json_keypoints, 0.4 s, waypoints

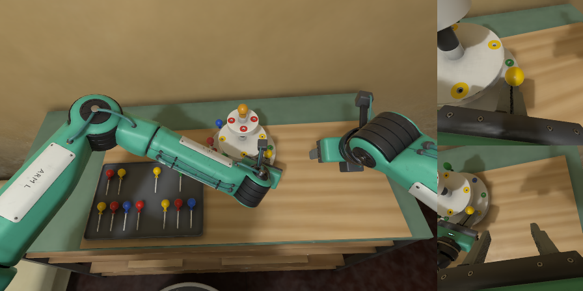R 612 -277 242, 41 15 -90, 33 -94 0, 70. L 643 -129 82, 76 -5 -65, -13 -99 -7, 2. Base. Camera 246 -153 763, 51 22 -83, 31 -95 -7
{"right": {"points": [562.2, -294.8, 350.2, 596.8, -234.9, 242.3, 627.0, -319.9, 242.5]}, "left": {"points": [552.2, -123.0, 159.9, 641.6, -140.2, 80.9, 644.4, -118.1, 82.5]}, "base": [0.0, 0.0, 0.000]}

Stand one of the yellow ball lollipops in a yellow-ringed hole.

{"right": {"points": [562.7, -294.8, 350.9, 596.5, -234.9, 242.8, 626.7, -319.9, 242.7]}, "left": {"points": [552.1, -122.8, 148.5, 641.7, -138.8, 69.6, 644.2, -119.0, 71.0]}, "base": [0.1, 0.1, 0.000]}
